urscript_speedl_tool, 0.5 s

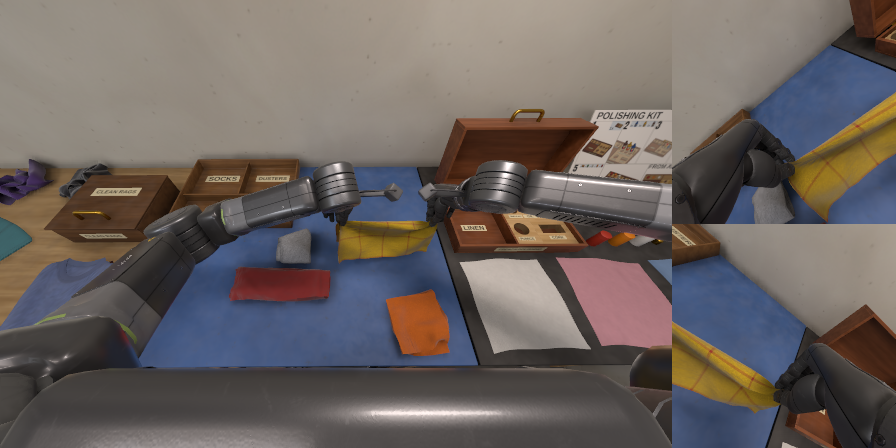R 248 470 348, 0 100 -8, 0 8 100, 0, tips 13 36 126, 19 51 126, 3 52 127, -12 47 122, -28 49 109. L 17 470 347, 0 100 -9, 0 -9 -100, 0, tips 16 -39 125, 23 -52 126, 4 -49 125, -13 -47 122, -28 -49 109. Base. Head 0 54. Camera 624, 0 82 58, 100 0 0

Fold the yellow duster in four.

speedl(in_tool([-0.003, -0.001, -0.001, 0.04, 0.01, 0.08]), a=5) # right
rq_move(255) # right
set_thumb([0.000, 0.000, 0.000]) # right
set_index([0.000, 0.000, 0.000]) # right
set_middle([0.000, 0.000, 0.000]) # right
set_ring([0.000, 0.000, 0.000]) # right
set_little([0.000, 0.000, 0.000]) # right
speedl(in_tool([-0.002, 0.000, 0.000, -0.04, 0.01, -0.08]), a=5) # left
rq_move(255) # left
set_thumb([0.000, 0.000, 0.000]) # left
set_index([0.000, 0.000, 0.000]) # left
set_middle([0.000, 0.000, 0.000]) # left
set_ring([0.000, 0.000, 0.000]) # left
set_little([0.000, 0.000, 0.000]) # left
set_base([0.000, 0.000, 0.000])
set_head([0.00, 0.00])
